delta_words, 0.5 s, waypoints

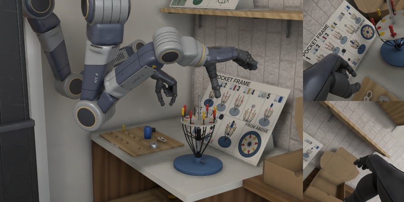R 216 220 1126, 50 82 28, 72 -58 39, 96, tips 15 -12 123, 21 106 124, 4 106 125, -13 107 122, -28 104 102. L 60 407 1620, 2 100 0, -100 2 -5, 7, tips 15 -31 124, 15 -62 125, 6 -44 74, -10 -40 66, -21 -40 59. Base. Camera 597, 0 24 97, 100 0 0

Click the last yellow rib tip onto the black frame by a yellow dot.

R right 0 tipaway 0 L left 101 down 81 away 137 ccw 18 open 1t500500500i500499501m500500499r500500500l500500500 B500500500
